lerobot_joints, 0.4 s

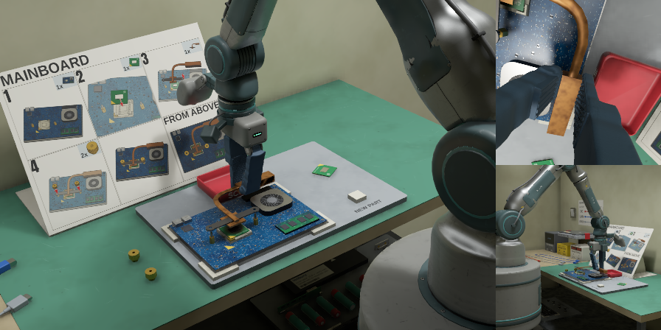R joints -22 38 110 0 30 94, 515 198 56, 3 1 -100, 95 31 3, 19. Torso joints 205. Camera -555 439 710, 85 -20 -49, -26 -96 -5
{"j1.pos": -22.2, "j2.pos": 38.4, "j3.pos": 110.1, "j4.pos": -0.2, "j5.pos": 29.7, "j6.pos": 94.1, "grip.pos": 21, "t1.pos": 204.8}

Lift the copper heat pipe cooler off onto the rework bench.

{"j1.pos": -18.0, "j2.pos": 37.1, "j3.pos": 110.2, "j4.pos": 0.9, "j5.pos": 30.6, "j6.pos": 87.4, "grip.pos": 10, "t1.pos": 204.8}
